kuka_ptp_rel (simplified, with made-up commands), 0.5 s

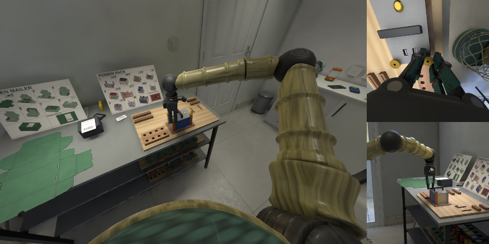R joints 114 40 65 110 104 75 166, 695 -123 125, 1 0 -100, -98 19 -1, 19. Torso joints 563. Camera 130 -24 618, 71 -21 -67, -28 -96 0

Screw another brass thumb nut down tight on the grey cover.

PTP_REL {A1 -0.13, A2 0.08, A3 0.14, A4 -0.04, A5 -0.06, A6 0.09, A7 -2.78}
GRIP(32.5)
